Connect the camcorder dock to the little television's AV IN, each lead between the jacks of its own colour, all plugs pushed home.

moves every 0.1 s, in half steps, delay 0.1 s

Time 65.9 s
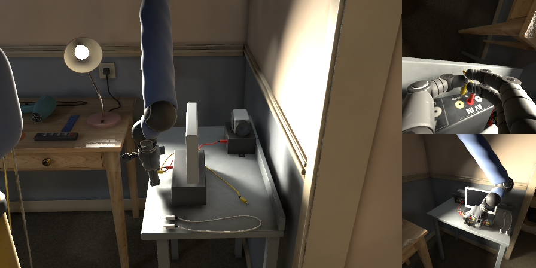C527 R458687540499585553478448583000t500483659i515503660m485506662e461533566

R508496500499498501500
R520496499499496501500
R521496501
R516498501
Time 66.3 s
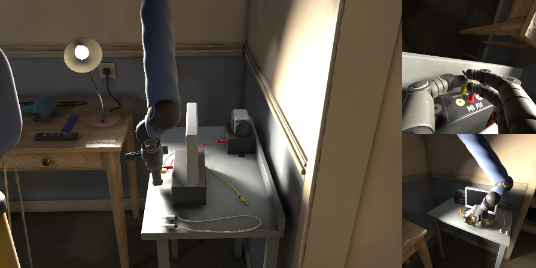C527 R461687540498585553477448583000t500483659i515502660m485506662e461532567

R511498500
R507496498
R506496500
R506498500
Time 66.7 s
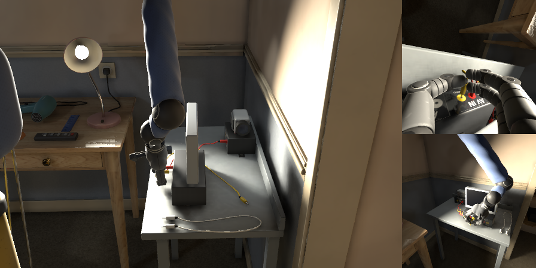C527 R463687540497585552477448583000t500483659i515502660m485506662e461532566

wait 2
Rt500505498i500498499m500494497
Rm500493496
Rt500506497i500497498
R504496501500502500500
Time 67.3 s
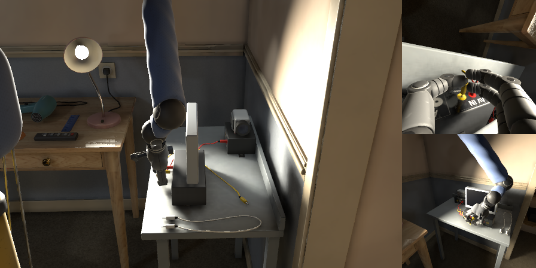C527 R464687540498585552477448583000t500484659i515502660m485506662e461532566

R509496502503502500500t500507497i500496498
R513498501508502500500t500507496m500492495
R513498498511500500500m500491495
R513498498503500500500t500508496i500495497
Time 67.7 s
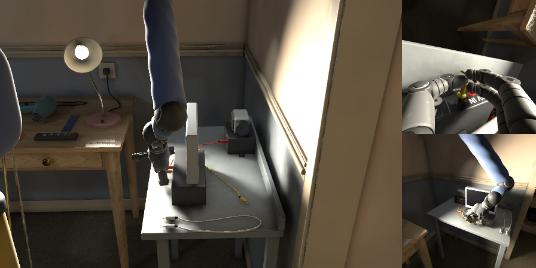C527 R466687541498583555479445581000t500484659i515502660m485506662e462533564

R511496500490500499500
R510498501483500498500
R511498502483498498500t500509495i500495497m500490494
R511496500496498499500
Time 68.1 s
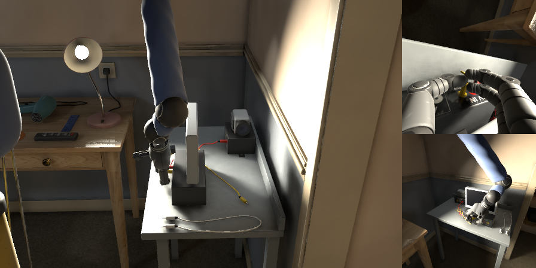C527 R467687541498586550479451584000t500484659i515501659m485506662e460531568

R508496497508500500500t500510494i500494496m500489493
R510496495514500499500t500509495i500495497m500490494
R511496497514498499500t500507496i500497498m500492495
R510496498504498498500t500504498i500500499m500494497
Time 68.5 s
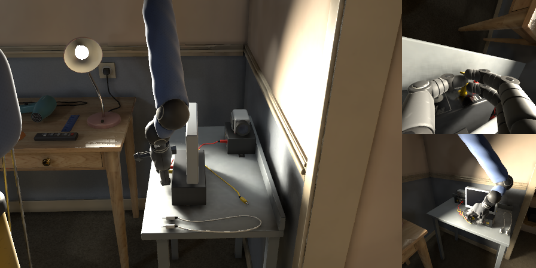C527 R467687541498584554479447582000t500484659i515500659m485505662e462532566

R510496498494500497500
hold
hold
hold
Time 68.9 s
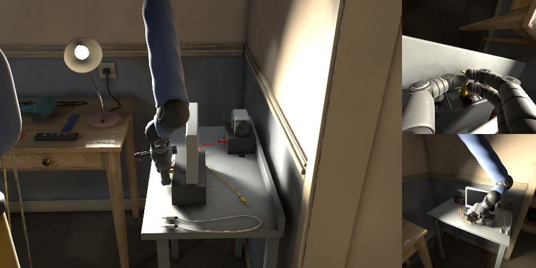C527 R468687541499585553479448583000t500484659i515502659m485506662e461532566

R503496497500498500500
R500496497t500506497i500497499m500493496
R497496497
R496496499t500507496i500496498m500492495
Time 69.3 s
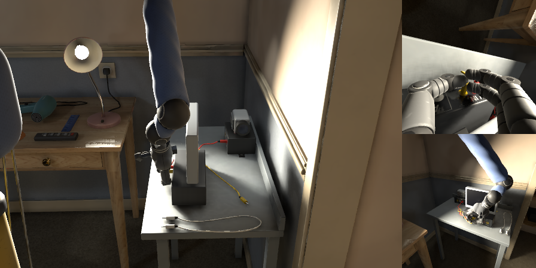C527 R467687541498585553479448583000t500484659i515502660m485506662e461532566

hold
R497496497
Rt500504497i500503499m500497496
Rt500497499i500513500m500508497
Rt500492501i500519501m500513499
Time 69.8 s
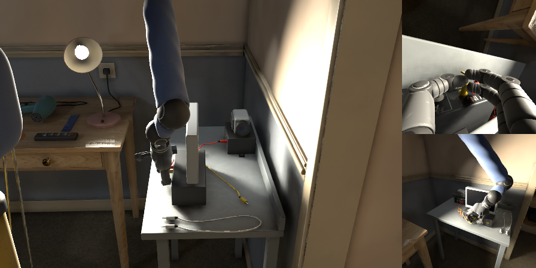C527 R467687541498585553478448583000t500484659i515502659m485507662e461532566

Rt500491501i500518501m500515499
Rt500494500
Rt500498499
Rm500502500
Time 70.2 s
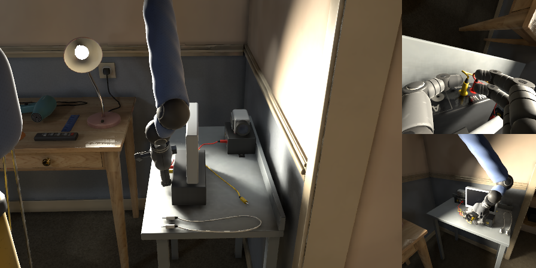C527 R467686541498585553478448583022t500476659i515521660m485521660e461532566

hold
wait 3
R492478488
R488460475498498496500
R479460473493492478500
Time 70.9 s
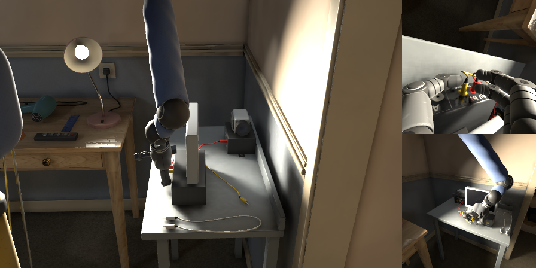C527 R467685540498585553478448583023t500476659i515522660m485522660e461532566

R472474477487484458500
R471484479481476444500
R476488478473470437500
R488488472468464435500
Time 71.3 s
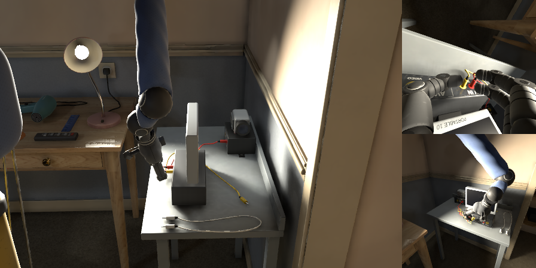C527 R464680535511587548462460583023t500476659i515522660m485522660e455529573

R497486470463458436500
R506488467462458446500
R510490468463460458500
R513490465462460462500
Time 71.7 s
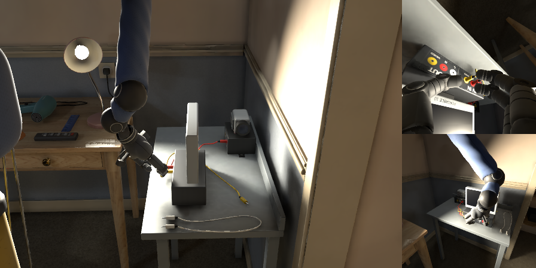C527 R463678529541585534429507570023t500476659i515522660m485522660e448526581

R518490460453452462500
R523490451446444464500
R526490442441436467500
R526492437439436474500
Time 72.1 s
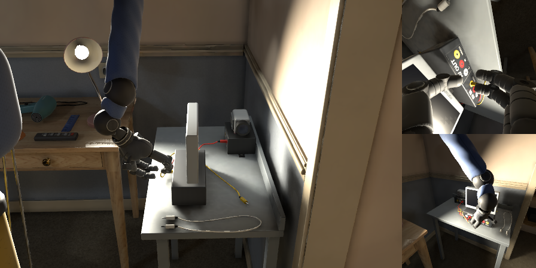C527 R467676521553581524417545533023t500476659i515522660m485522660e443524586

R520494434441438481500
R513494436446442485500
R506496443454446491500
R502498450460452496500
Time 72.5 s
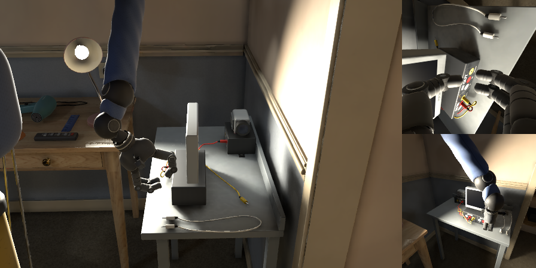C527 R471675508556581516423558473023t500476659i515522660m485522660e445525584

R501500452465456500500
R499500453468458503500e518514481
R500500456471458508500e519514479
R500502459475460512500e522516476
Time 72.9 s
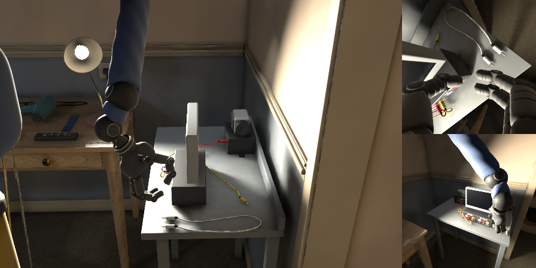C527 R472676498553584511440546435023t500476659i515522660m485522660e450528579

R501502457477460514500e523514475
R500506456477456519500e527510471
R504508449476448527500
R508510450479446532500
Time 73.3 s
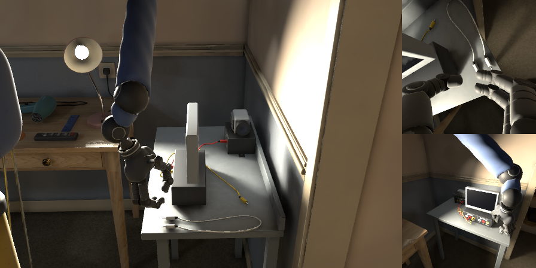C527 R471677489541591508459526413023t500476659i515522660m485522660e455531573

R505510456484452535500
R506510464489460533500
R506510470493466529500
R506510476497474524500
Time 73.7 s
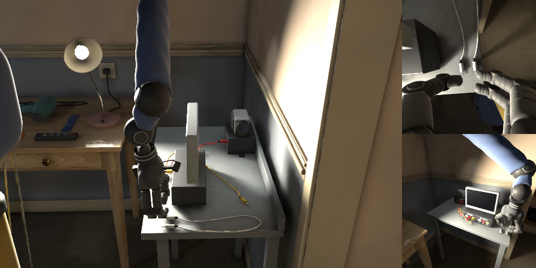C527 R472680480516599506489508401023t500476659i515522660m485522660e461533566

R502508480498480520500
R501504487499486513500
R498500493499494507500
hold
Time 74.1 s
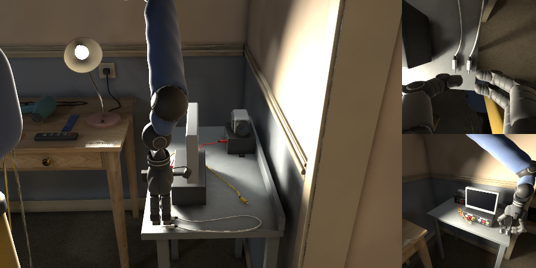C527 R473682476501600505503505400023t500476659i515522660m485522660e465535561

hold
R514510502503502500500
R533524506504502498500
R540532507504502498500
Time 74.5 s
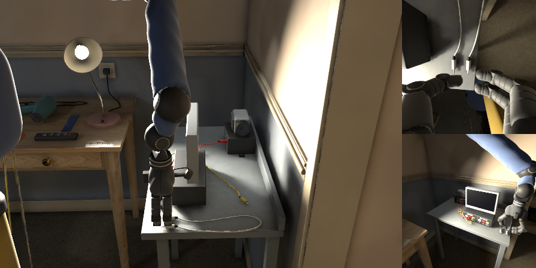C527 R474683476500600505504505400023t500476659i515522660m485522660e465535560

R536532508504500498500
R520532505503500500500
R506530503
R497524500
